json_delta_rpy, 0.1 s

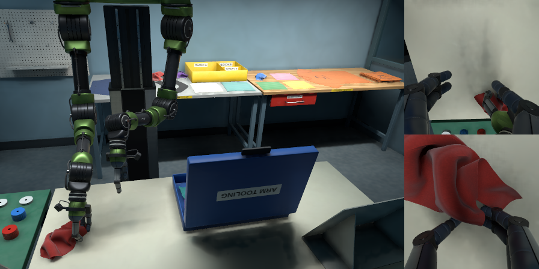R 618 -220 17, -1 0 -100, -97 24 1, 31, tips 0 -25 145, 12 24 147, -12 24 146. L 523 -71 162, 0 0 -100, 99 -13 0, 72, tips 0 45 145, 12 -44 146, -12 -44 147. Base. Camera 1541 4 864, -87 21 -44, 22 97 3

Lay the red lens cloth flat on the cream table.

{"right": {"grip": 0.18, "thumb": {"thumb_x": 0.0, "thumb_y": 1.0, "thumb_z": 0.0}, "index": {"index_x": 0.0, "index_y": -1.0, "index_z": 0.0}}}
